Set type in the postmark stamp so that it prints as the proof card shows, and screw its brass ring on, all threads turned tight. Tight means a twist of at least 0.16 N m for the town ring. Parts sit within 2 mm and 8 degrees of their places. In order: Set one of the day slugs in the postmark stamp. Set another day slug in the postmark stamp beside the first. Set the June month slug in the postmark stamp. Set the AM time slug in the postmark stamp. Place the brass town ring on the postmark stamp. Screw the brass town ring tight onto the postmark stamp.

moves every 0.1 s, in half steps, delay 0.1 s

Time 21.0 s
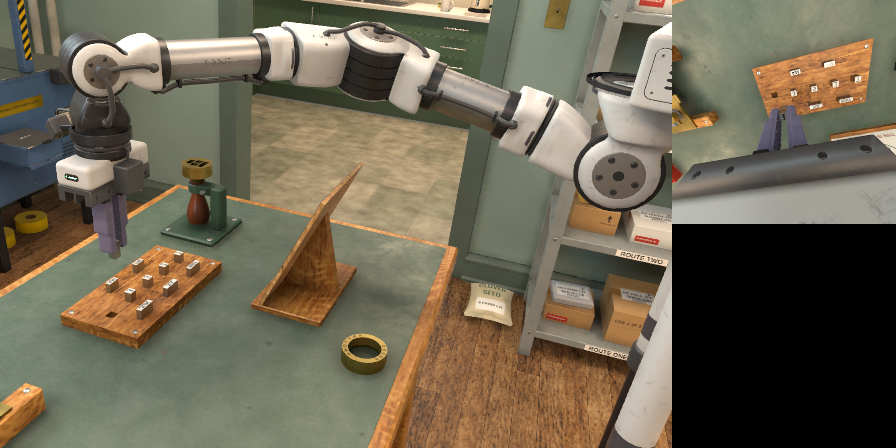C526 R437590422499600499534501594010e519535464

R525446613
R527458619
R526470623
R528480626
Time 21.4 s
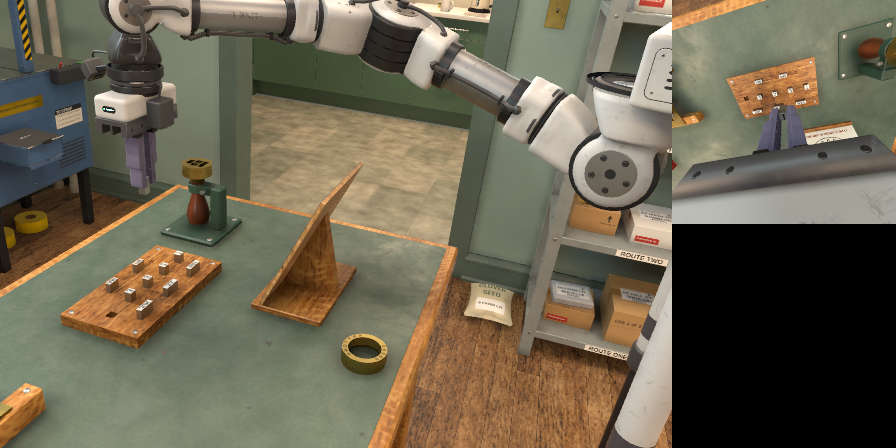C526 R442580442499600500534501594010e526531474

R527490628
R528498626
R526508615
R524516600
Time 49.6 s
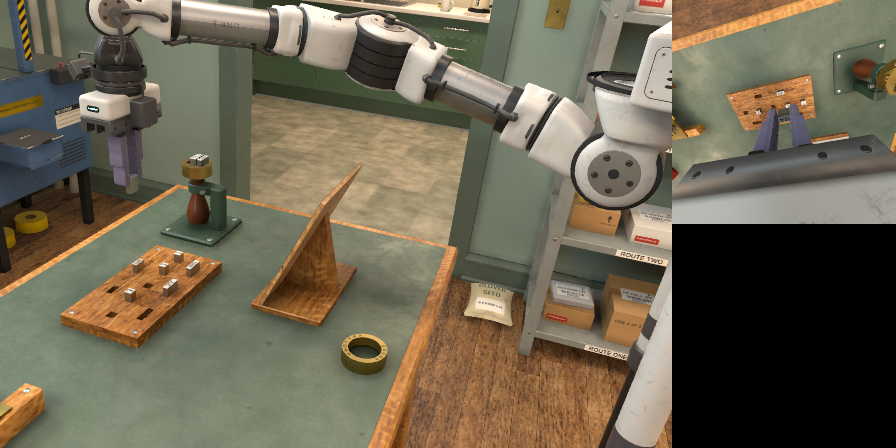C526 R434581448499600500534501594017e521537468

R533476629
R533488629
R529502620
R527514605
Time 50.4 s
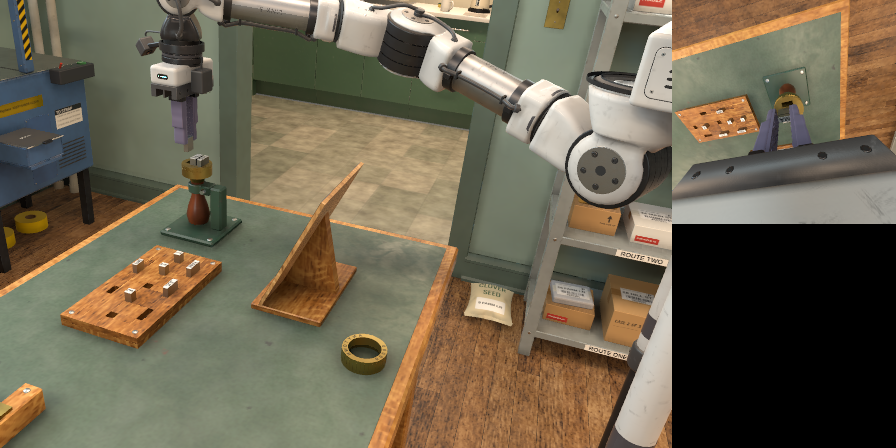C526 R445582488499600500534500594017e534536489

R500500500
hold
hold
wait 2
R500502500
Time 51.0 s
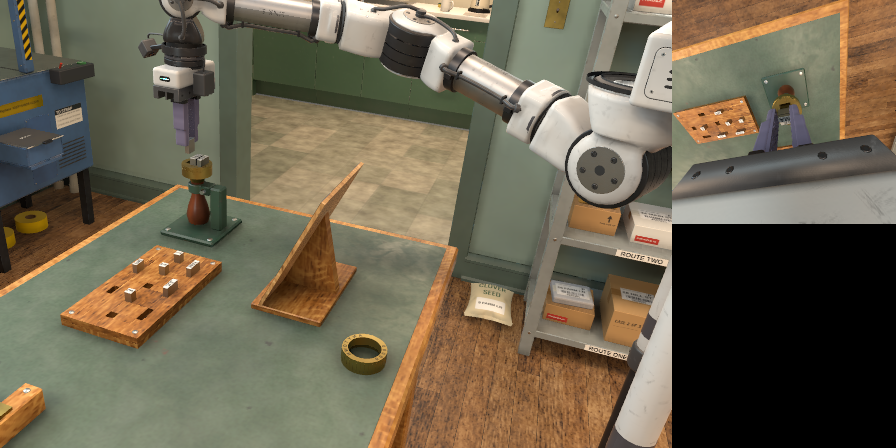C526 R445582488498600500534501594017e535537491

R500506500
R498510500
R500512500
R500512500
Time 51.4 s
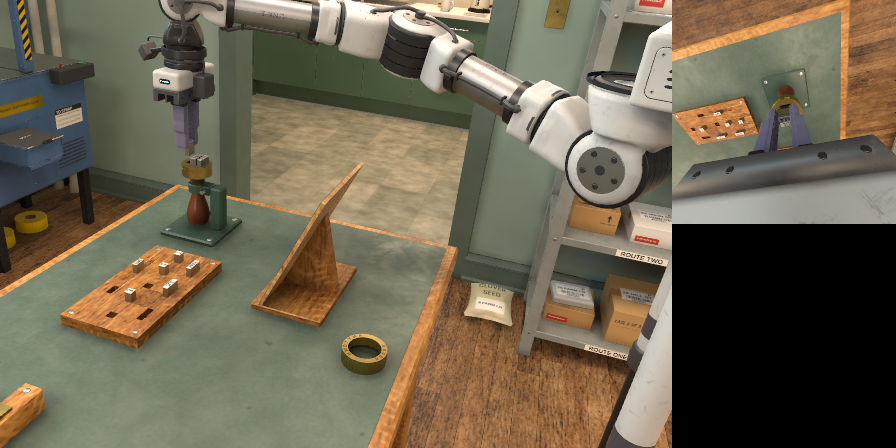C526 R444584488498600500534501594017e535537491

R500512500
R500512500
R500512500
R500512500
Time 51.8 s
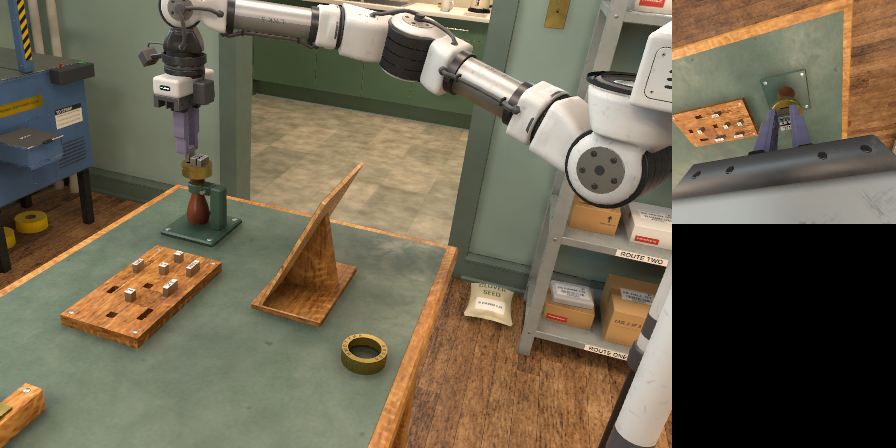C526 R445586488498600500534501594017e535538492

R500512500
R498512500
R498514500
R498512500
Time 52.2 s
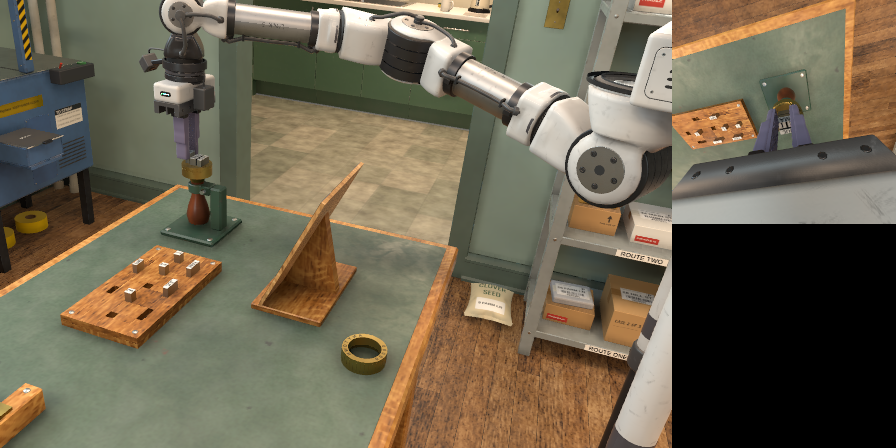C526 R445588488498600500534501594017e535539492

hold
hold
R498502500502500500510
R498502500502500500509
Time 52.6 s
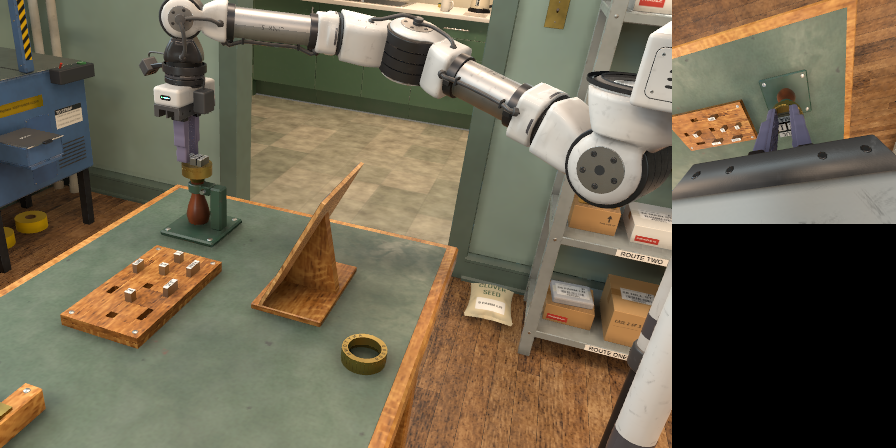C526 R445590488498600500534501594017e535540492

hold
hold
hold
hold
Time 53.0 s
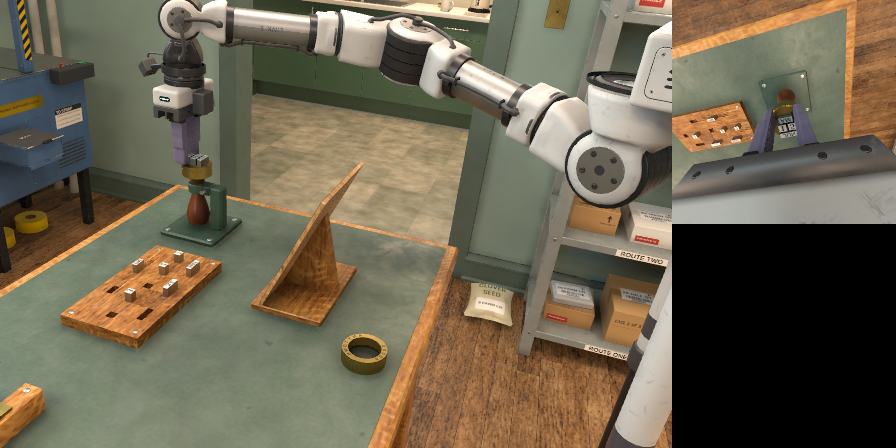C526 R444590488498600500534500594026e535540492

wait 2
R500498500
R500492500
R500482498
R500472498
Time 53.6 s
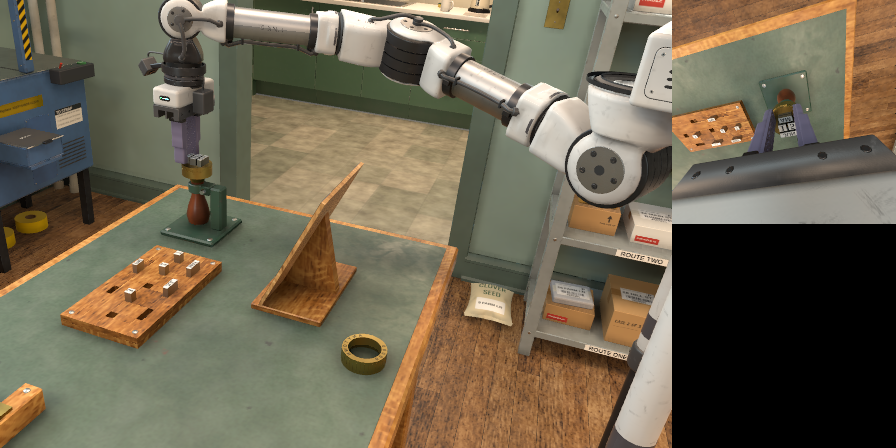C526 R444589488498600500534500594026e535540492

R503464497500496500540
R516456477498476500540
R532450452498452500540
R549446425498432501540
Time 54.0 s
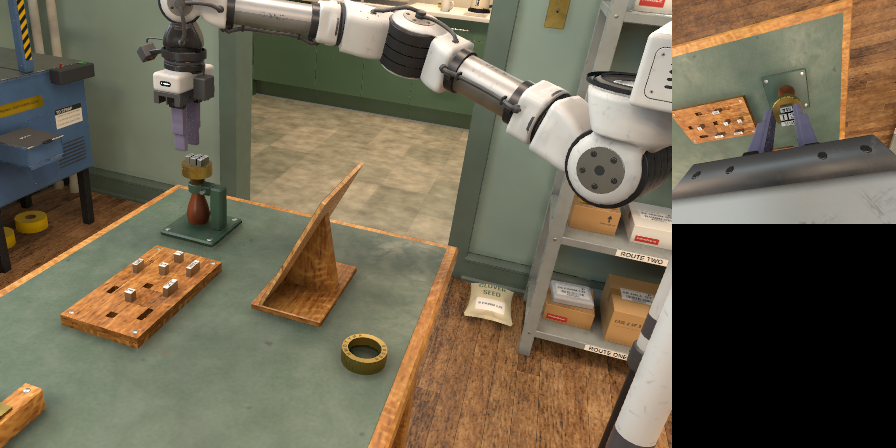C526 R446581485498600500524501597026e537535492

R559446409498420501540
R565450400498416500533
R568456397498414500500
R570462397498414500500
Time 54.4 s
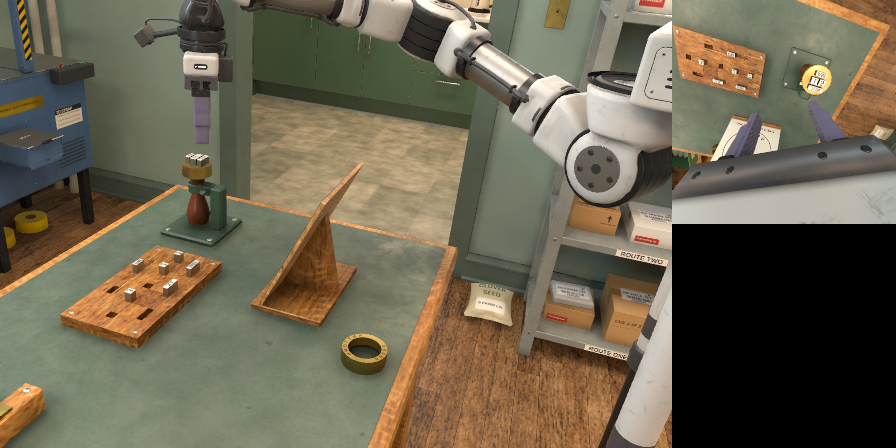C526 R457572469498600499477501597066e543530496

R572466396498414500500
R574470396498414500500
R574476394498414500500
R576484395498414500500
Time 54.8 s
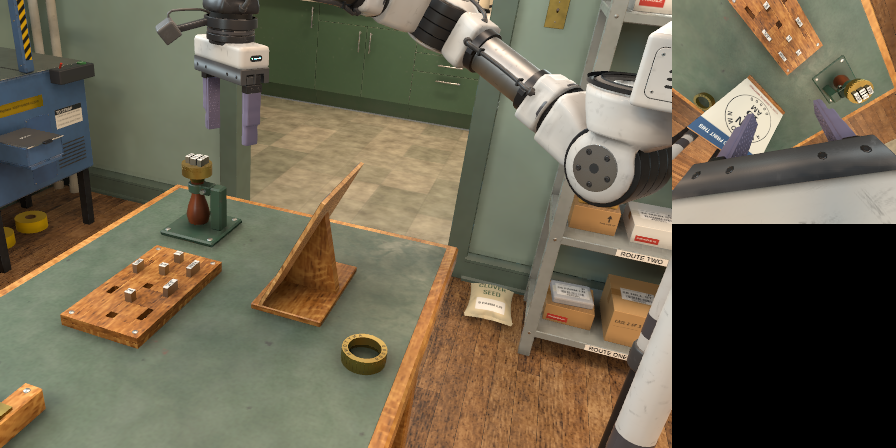C526 R471565449499600498426500567080e546527497

R578492397498414500500
R582504398499414498500
R583514400499414498500
R584528405498414500500
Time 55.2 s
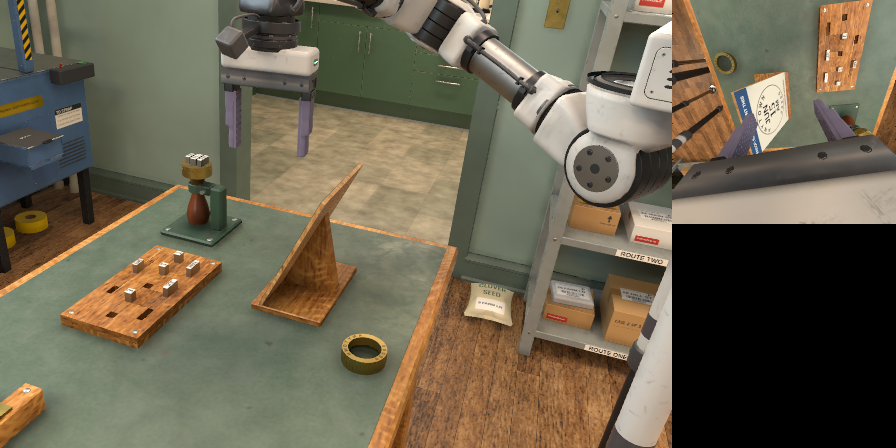C526 R487564428500600498401500513080e544528496

R583542411498414500500
R580562422498414500500
R575578436499414498500
R565596452499416498500
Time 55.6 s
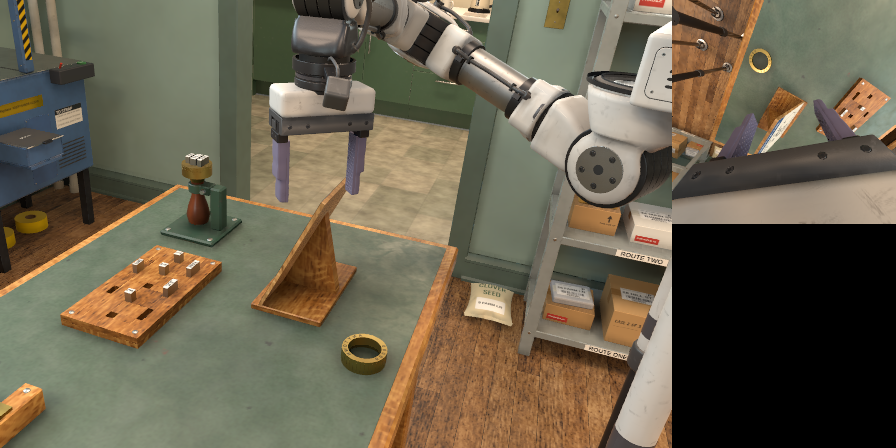C526 R504572410501600499411500454080e538534492

R556608464498416500500
R543616482498416500500
R533616491498418500500
R521604499498430500500
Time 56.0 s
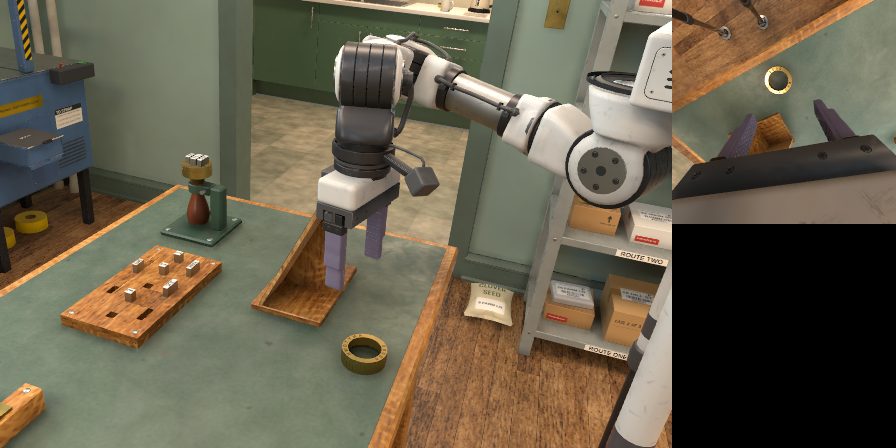C526 R515593403502600500452501412080e532548491

R512586501498444500500
R503560503500466500500
R501538502
R502518500
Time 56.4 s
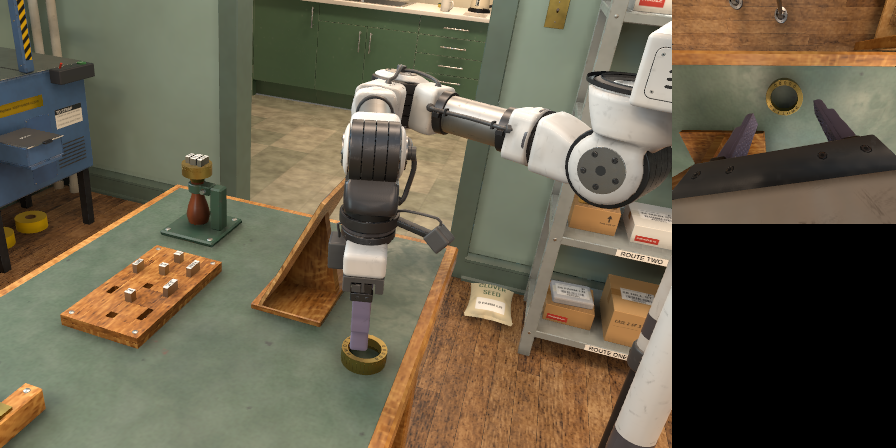C526 R518612403502600500492500400080e532561492

hold
R500500500
hold
hold
Re501488502
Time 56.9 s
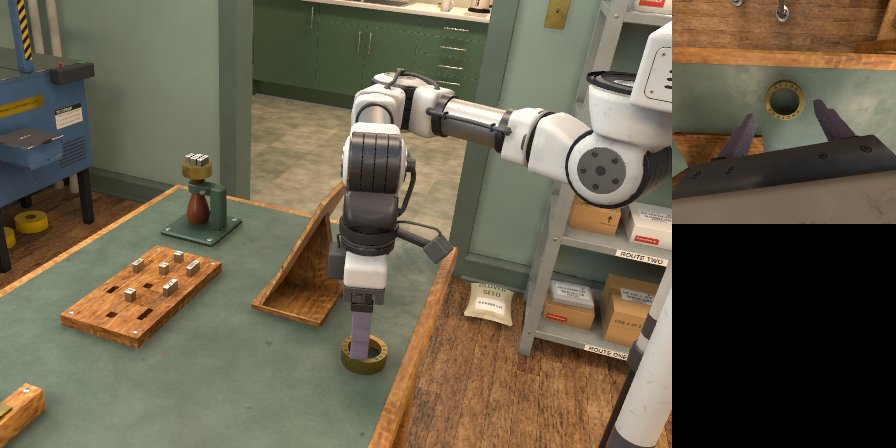C526 R518614403502600500491500400080e532561492

Re502458500
Re504436501
Re506426499
Re507426496
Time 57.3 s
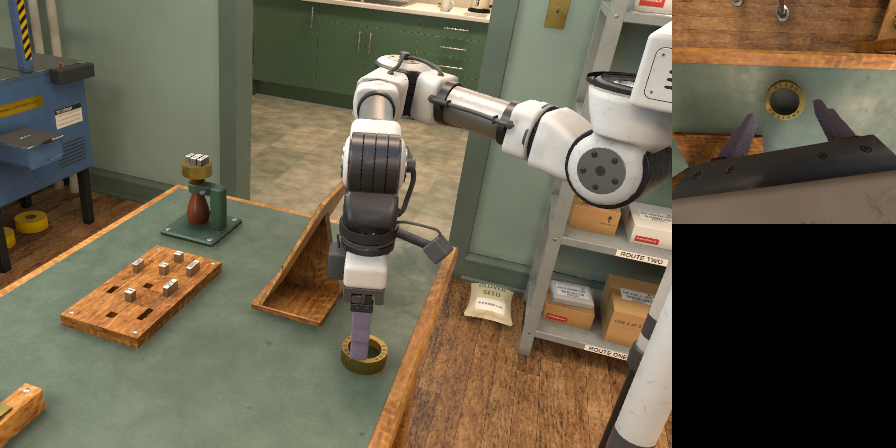C526 R518614403502600500491501400080e532554492

Re508436494
hold
hold
hold
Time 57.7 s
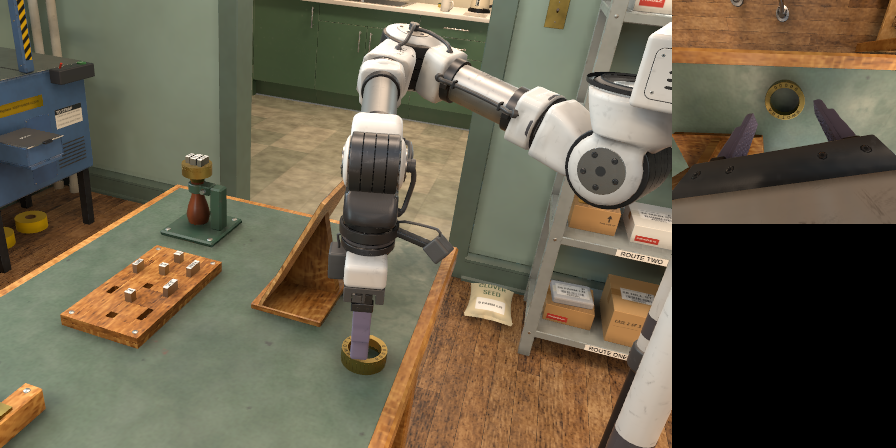C526 R518614403502600500491500400080e533542491

hold
R500504500500494500500
R504508499500486500500
R507510497500480500500
R507510497500480500500
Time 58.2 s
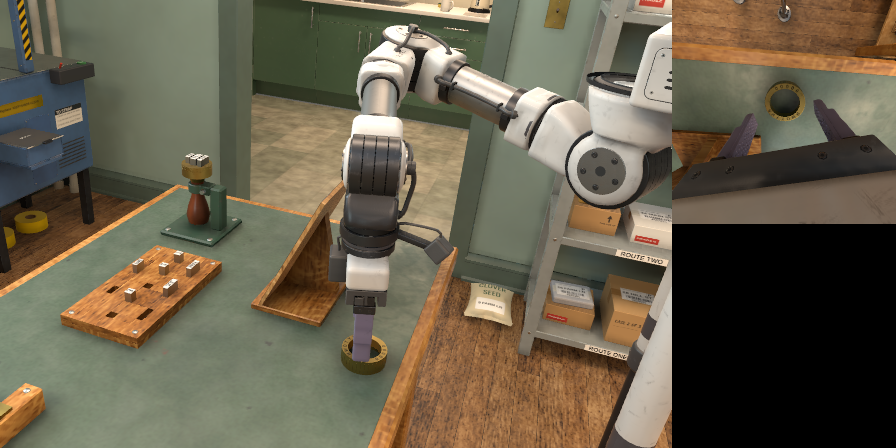C526 R519615403502600500497500400080e533543491

R505510497500482500500
R505512497500482500500
R505512497500480500500
R504510499500478500500
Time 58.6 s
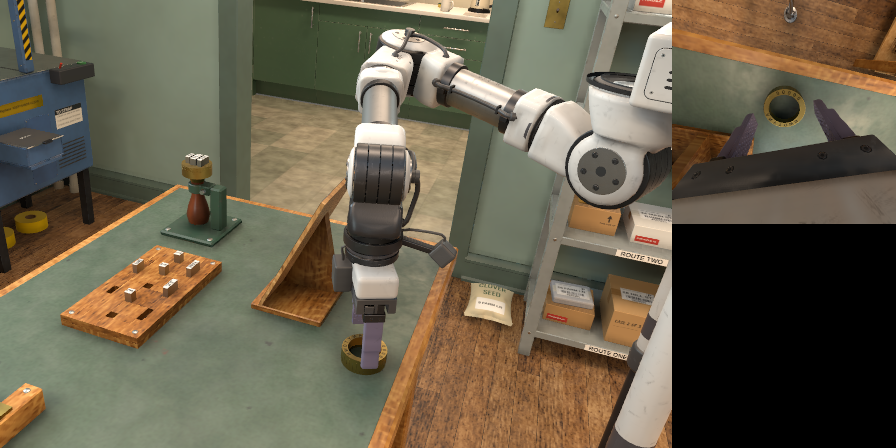C526 R520617402502600501513501401080e532545490

R504510501498478500500
R502512500498478500500
R500514500500478500500
R500512500500478500500
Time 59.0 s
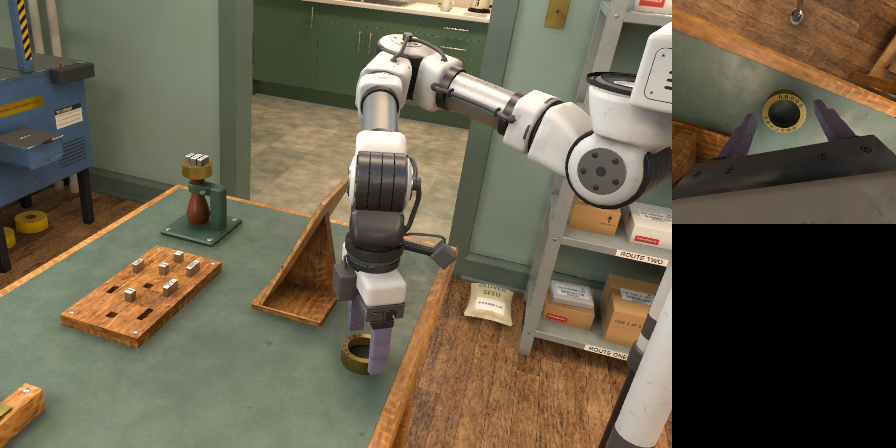C526 R520619402502600500526500404080e532546490

R500512500500478500500
R500510500500482500500
R500506500500490500500
hold
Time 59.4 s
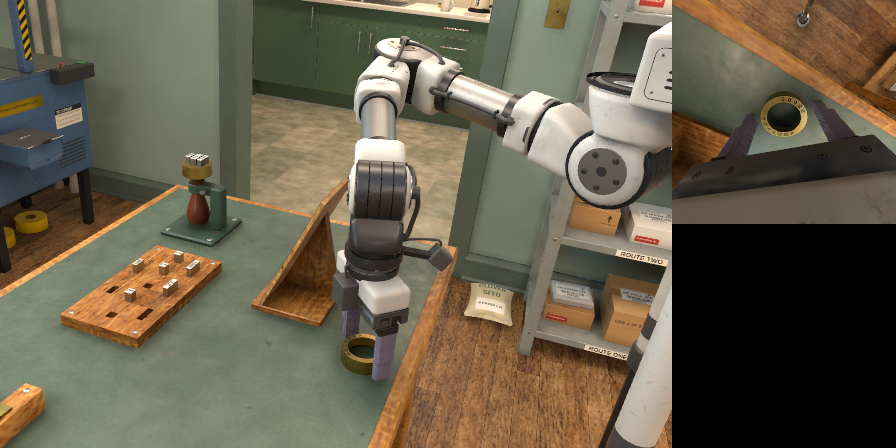C526 R520621402502600501539500408080e531548490

hold
R500500500500500500460
R500500500500500500460
R500500500500500500460
hold
R500500500500500500460
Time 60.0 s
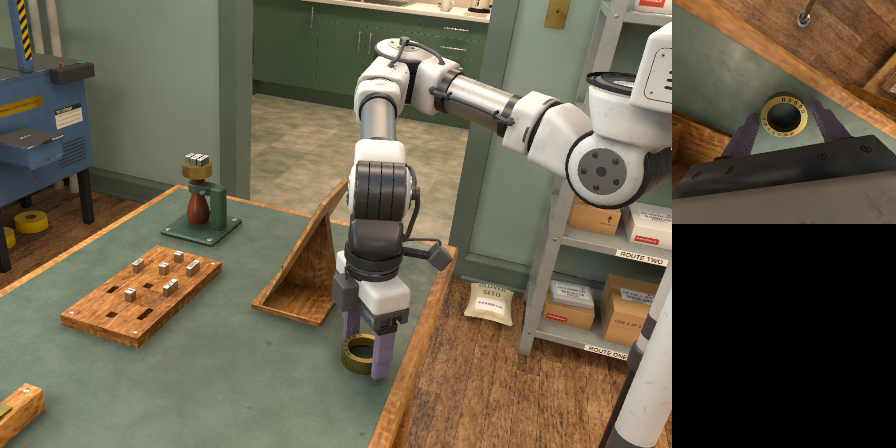C526 R520621402502600501540500408066e531548490

R500500500500500500490
R500500500500500500490
R500500500500500500490
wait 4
R500492500
R500482500
R498466500
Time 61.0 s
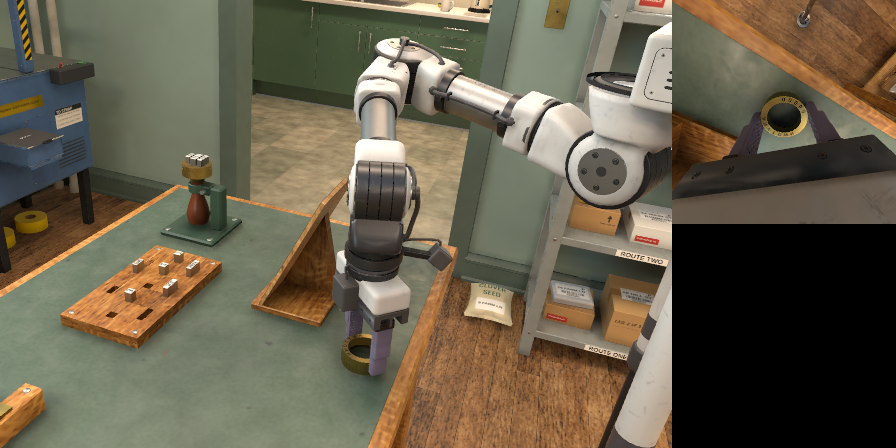C526 R520621402502600501540500408059e531548490

R498450500500504500500
R498426501500522500500
R499406504500546500500
R502386511502566500500
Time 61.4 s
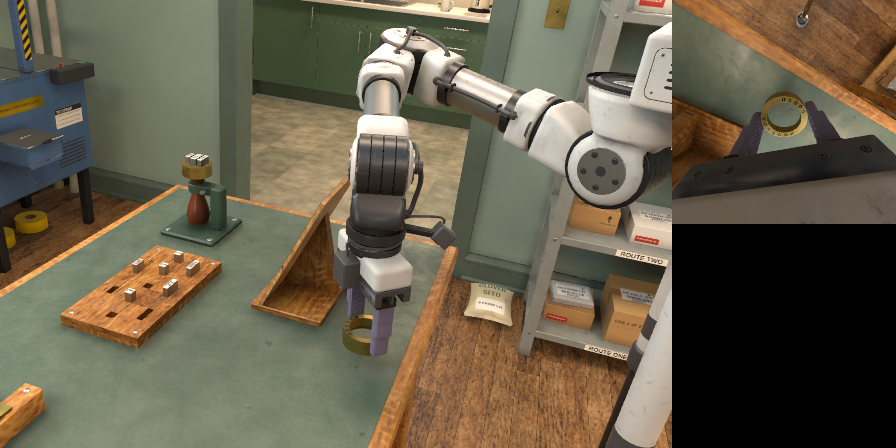C526 R520611402502600501535500406059e533543490

R502374519502576500500
R498370533502580500500e545450525
R493374548500580500500e554460531
R478388569500580498500e567460538
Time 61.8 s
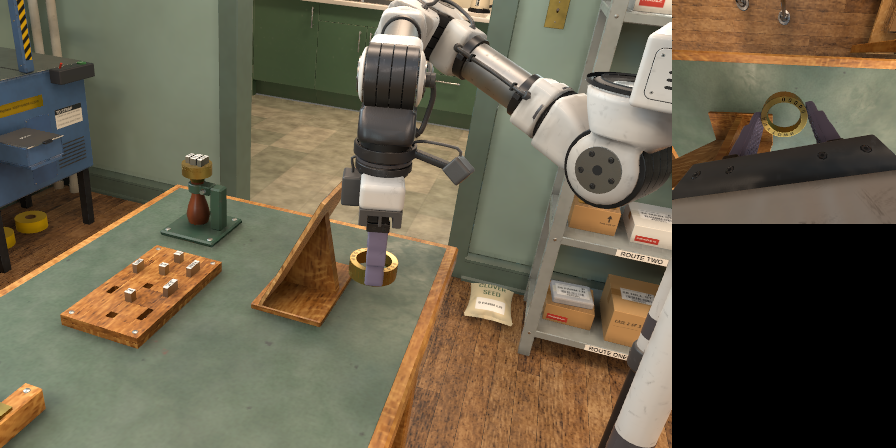C526 R520587406502600500485501401059e541529493

R463404586502582499500e573460538
R446430598502582500500e556496540
R432454605502580500500e547506536
R421480609502580500500
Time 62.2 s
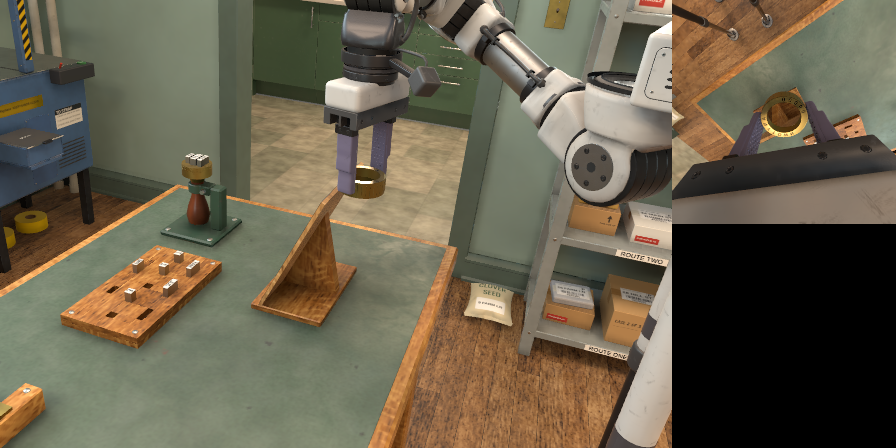C526 R512566424502600499429500430059e556525503

R415494607502580500500
R410508604502582500500
R406516601502582500500
R403526598504580501500
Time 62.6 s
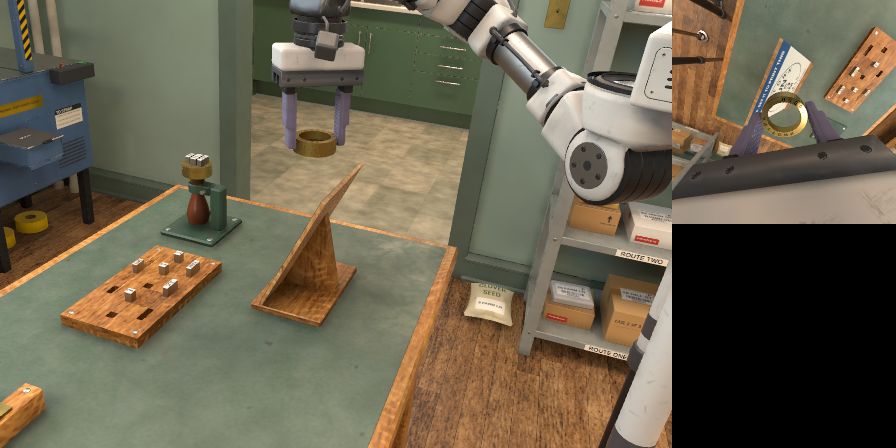C526 R495565446502600498402501480059e561523505

R401530596503580503500
R400536591503580503500
R399540589501580502500
R399546587502580500500
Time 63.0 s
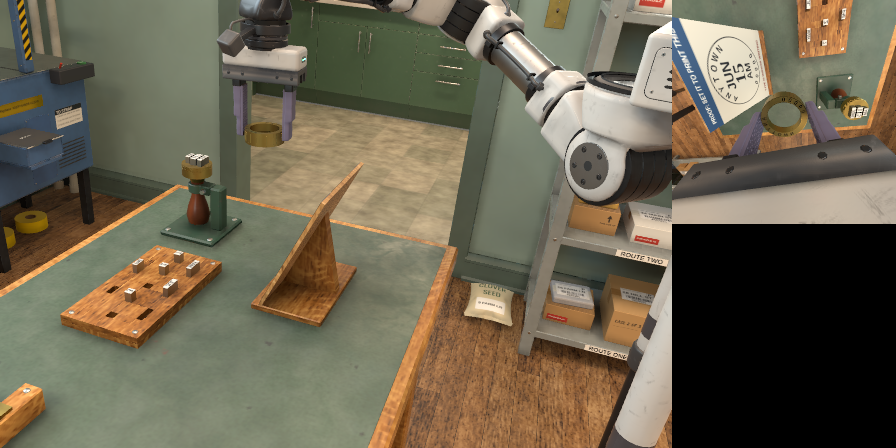C526 R478569463500600499404501529059e558524504

R400548583504580501500
R409550573503574503500
R419548563503564503500
R438544547504550501500
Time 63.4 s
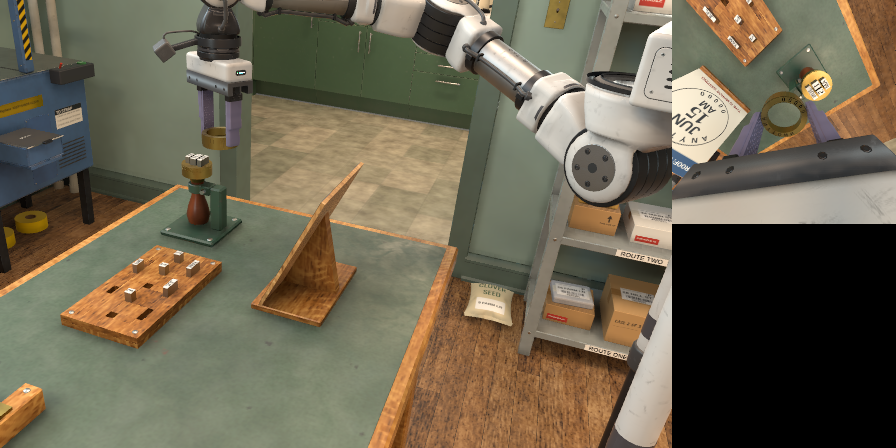C526 R456579481499600499438500579059e544531497

R456540531504538501500
R476526515503522503500
hold
R498500500500500500500
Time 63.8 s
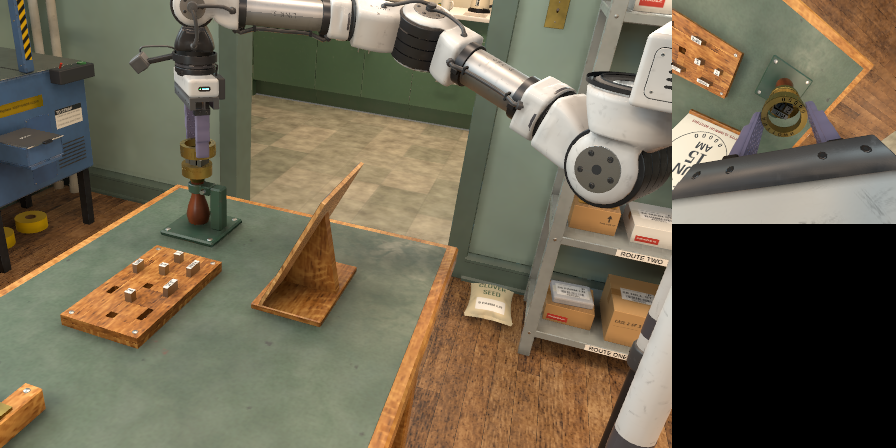C526 R449585487498600500458499591059e540534494

hold
hold
hold
hold
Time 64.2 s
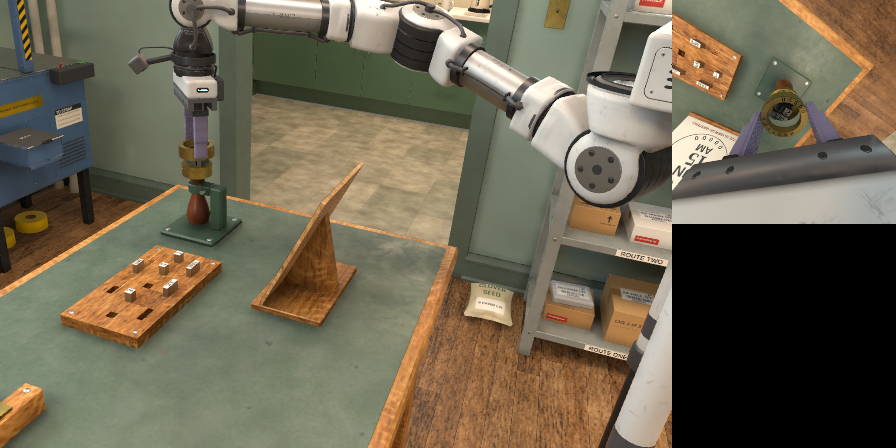C526 R449585487498600500458499591059e539534494

R500500500
R500504498
R502508499
R504510499
R502512500
R500512500
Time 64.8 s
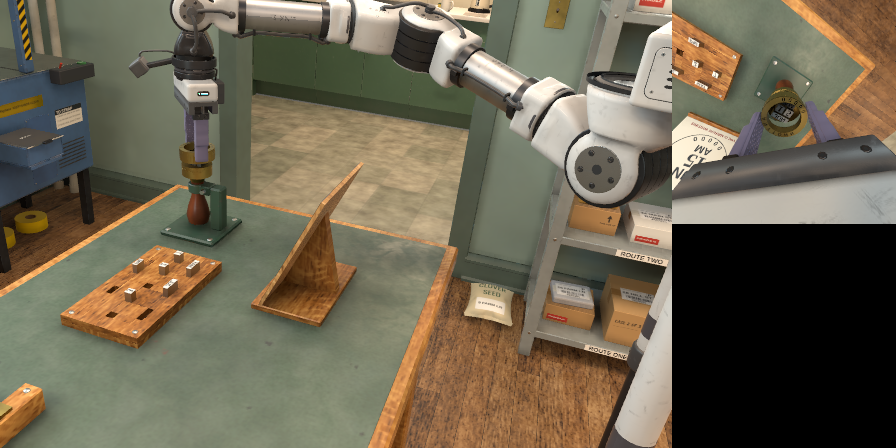C526 R449587487498600500458499591059e540535495

R498512500
R500510500
R500512500
R500512500
